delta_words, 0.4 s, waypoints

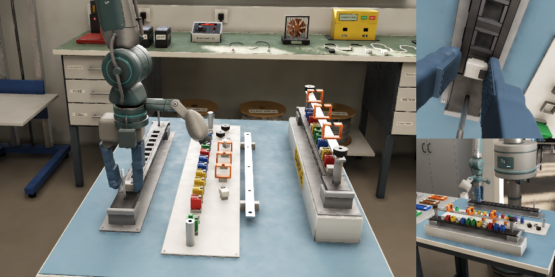R -149 455 869, 0 100 0, 100 0 -7, 29. Base. Camera 504, 0 38 93, 100 -1 0

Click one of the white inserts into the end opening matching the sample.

R right 0 tipaway 0 open 4 B500500500
